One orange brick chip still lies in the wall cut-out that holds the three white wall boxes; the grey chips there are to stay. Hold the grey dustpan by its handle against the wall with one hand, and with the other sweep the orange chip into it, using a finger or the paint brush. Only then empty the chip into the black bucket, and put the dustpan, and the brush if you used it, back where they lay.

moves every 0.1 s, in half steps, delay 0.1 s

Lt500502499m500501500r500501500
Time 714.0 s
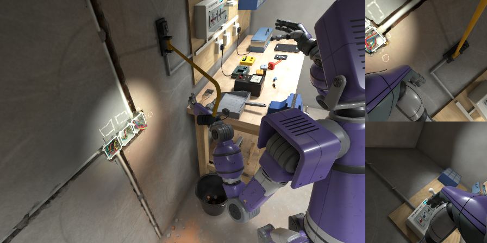C541 R591569465410492543544474586096t515488623i521606624m504606625r487607622e659644439 L514630443524500597596513476096t515512623i521394624m504394625r487393622e539685337

Lt499511495m500513501r500509502
Lt499512495r499513503
Lm499511501r496514502
Lm499513499r496514501
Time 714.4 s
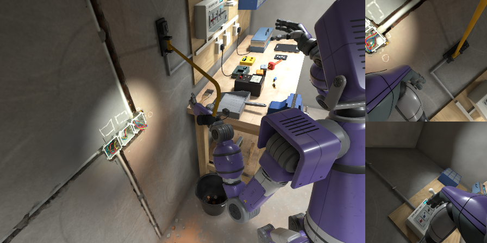C541 R591569465410492543544474586096t515488623i521606624m504606625r487607622e659644439 L514630443524500597596513476096t514522619i521394624m504406626r487404624e539685337

Lm500513499r498514500
Lm501513498r501513500
Lm501513498r502513499
Lm501512497r502513498
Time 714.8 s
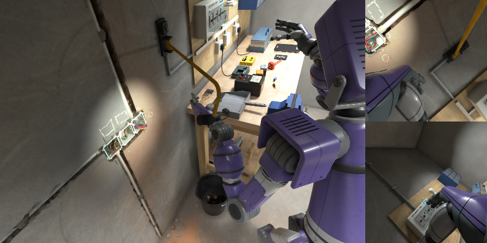C541 R591569465410492543544474586096t515488623i521606624m504606625r487607622e659644439 L514630443524500597596513476096t514524618i521394624m504421625r484421624e539685337

Lm501512496r501513497
L500500500m500512496r501512497
Lm500511495r502512496
Lm500511495r502512495
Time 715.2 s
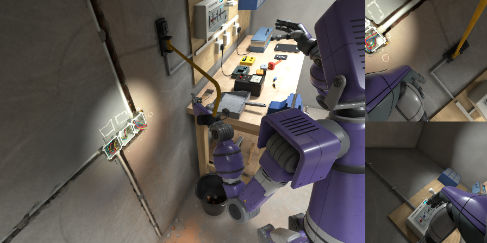C541 R591569465410492543544474586096t515488623i521606624m504606625r487607622e659644439 L514630443524500597596513476093t514524618i521394624m505438620r486438621e539685337

Ri500499500m500499500r500499500 Lm500510494r502511495
Ri500501499m500487501r500491502 Lm500510493r501511494
Ri500500499m500487501r499487503 Lm500509493r501510494
Ri500496501m500487501r500487502 Lm501509493r501510493
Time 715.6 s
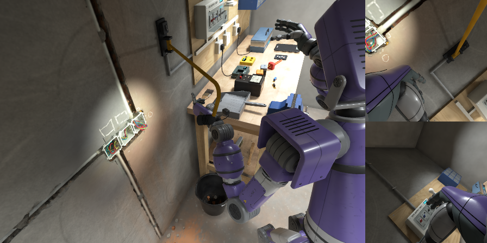C541 R591569465410492543544474586096t515488623i521605624m504599626r487601623e659644439 L514630443524500597596513476086t514524618i521394624m504451612r488453614e539685337

Ri500493502m500492499r500490501 Lm501508492r502509493
Ri500493502r500493500 Lm502508492r501509492
Rr500495499 Lm500507491r501508492
Ri500498500r500496499 Lm500507491r501508491
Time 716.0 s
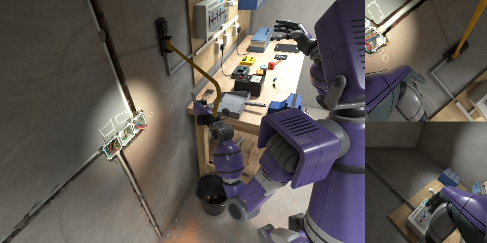C541 R591569465410492543544474586090t515488623i521598626m504588625r487588624e659644439 L514630443524500597596513476081t514525618i521394624m506462602r490465604e539685337

Rr500496499 Lm499506491r501507491
Rr500496499 Lm500505491r501506491
Rr500496499 Lm500505491r501506491
Rr500497499 Lm500504491r501504492
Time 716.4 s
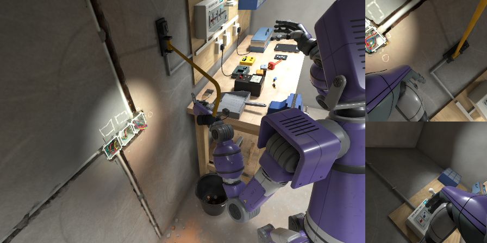C541 R591569465410492543544474586090t515488623i521597626m504588625r487583623e659644439 L514630443524500597596513476077t514524618i521394624m506469590r492474592e539685337

Rr500499499 Lm500502493r500502494
Lm500500495r500500495
R498508506496498496500 L492508492500498498500m500499496r500500496
R496520514490496492500 L480518481502492498500m500499496r500500496
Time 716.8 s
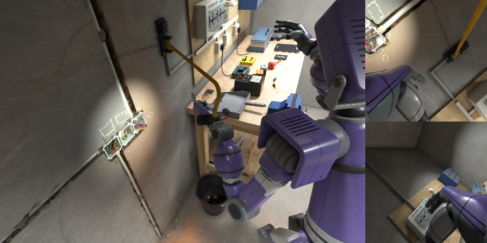C541 R591569465410493543543474586090t515488623i521597626m504588625r487581622e659644439 L513630443524500597596513476076t514524618i521394624m506472581r492477584e539685337

R491534522484494486500 L465530467504488496500m500498496r500499496
R489546530480492481500 L453538457504484494500m500498497r500499496
R487554536477490479500 L443540448504482492500m500498497r500499496
R489560540473490477500e520496501 L437540444504482492500m500498497r500499496
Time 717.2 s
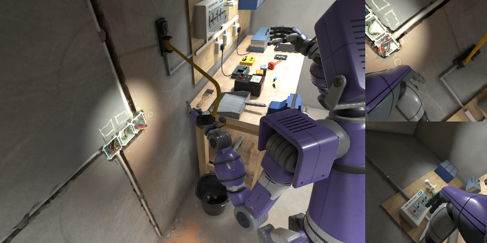C541 R589577470408507538536481591090t515488623i521597626m504588625r487581622e661644439 L505636435515497599598510485077t514524618i521394624m506470576r492476578e544687331

R489562538473490477500e518494502 L436536440506482494500m500498497r500499496
R489564538473490477500e514494502 L436530438506484496500m500498497r500499497
R491566538473490477500 L434524438504484494500m500498497r500498497
R495564538473490477500 L432516440502486494500m500498497r500498497
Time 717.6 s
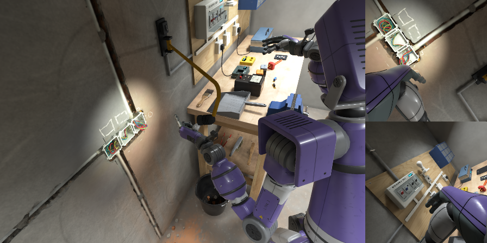C541 R587592477408529528527495596090t515488623i521597626m504588625r487581622e664644439 L491643423503493600600507497079t514524618i521394624m506467572r492475574e550686321

R497570538473490477500 L432512440502486494500m500498497r500498497
R497572538473490479500 L430506440502486494500m500498497r499498497
R501574538473490479500 L430496442502486494500m500498497r499498497e477482469
R505576536473490479500 L427490444500486492500m500497498r500498497e469478471
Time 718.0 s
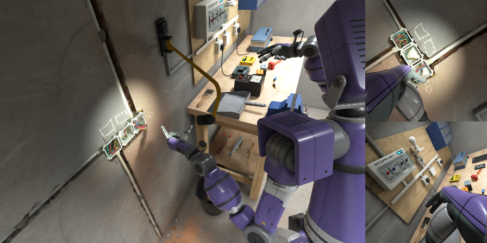C541 R586607485413547513520511597090t515488623i521597626m504588625r487581622e665643439 L476645410493491599600502507080t514524618i521394624m506464568r491472569e548683314

R509582536473490479500 L425484446498486490500m500497498r500498497e463478477
R511584536473492479500 L425478448498486490500m500497498r500498497e460480485
R515586536471492479500 L425472452496486488500m500498498r500498497e454480491
R517584532473490479500 L427466458496486484500r500498497e448476499
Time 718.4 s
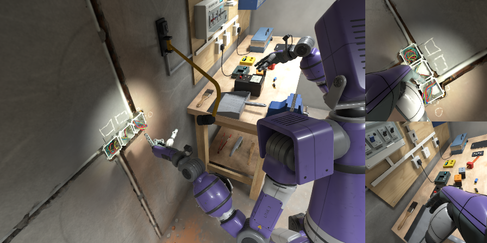C541 R588625492420560496516528595090t515488623i521597626m504588625r487581622e666643439 L460641399483493598598495517082t514524618i521394624m506460565r491469565e540678309

R519586533472490481500 L429462462494484482500r499498497e442474504
R521586531473490481500 L431458466494484482500r499498498
R521574525476492483500 L443464476494486482500r500497498
R518556518484494488500 L456470485494488486500r500497498
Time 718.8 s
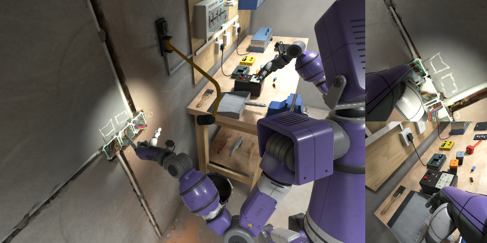C541 R593643498430568477514545588090t515488623i521597626m504588625r487581622e666642440 L445633392473500596595484527082t514524618i521394624m506460564r490466562e528673309

R512536512490496492500 L474482489496492492500r500497498
L490492496r499498498
hold
hold
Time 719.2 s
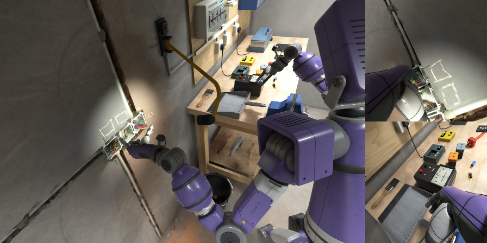C541 R595649499434569471514550586090t515488623i521597626m504588625r487581622e665641440 L440630390468503595593479532082t514524618i521394624m506460564r490463559e522669310

hold
Re516488502
Re534472507
Re542460509
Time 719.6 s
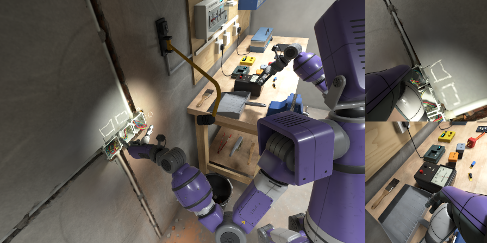C541 R595649499434569471514549586090t515488623i521597626m504588625r487581622e666640440 L440630390468503595593479532082t514524618i521394624m506460564r490462559e522669310

R500500500e542454507
Re538452507
Re534450505
Re530448505
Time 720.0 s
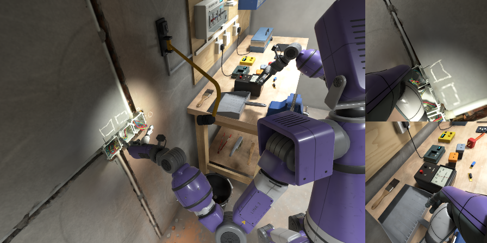C541 R595649499434570471514549586090t515488623i521597626m504588625r487581622e674631442 L440630390468503595593479532082t514524618i521394624m506460564r490462559e522669310

Re526446503
Re520448503
Re518446500
R500500500e512446500
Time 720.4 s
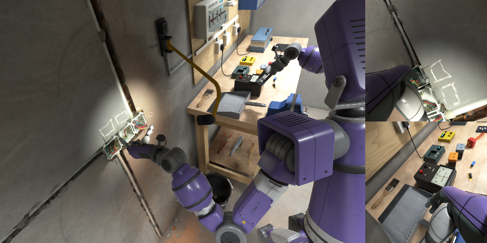C541 R595649499434569471514549586090t515488623i521597626m504588625r487581622e679620443 L440630390468503595593479532082t514524618i521394624m506460564r490462559e522669310

Re510446498
Re506446498
Re504448496
Re496448498
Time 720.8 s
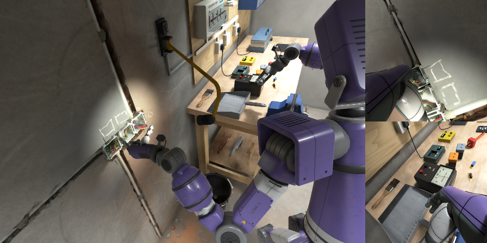C541 R595649499434569471514549586090t515488623i521597626m504588625r487581622e681609443 L440631390468503595593479532082t514524618i521394624m506460564r490462559e522669310

Re494448496
Re492454496
hold
hold
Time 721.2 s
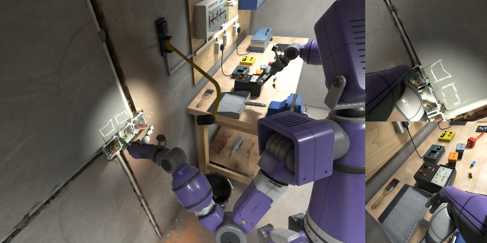C541 R595649499434569471514549586090t515488623i521597626m504588625r487581622e681599442 L440630390468503595593479532082t514524618i521394624m506460564r490462559e522669310

hold
hold
R500504500 L500502500
R500518500e506544506 L500514502498500498500e505526526
R500536500498500500500e512590512 L500534502e511558548
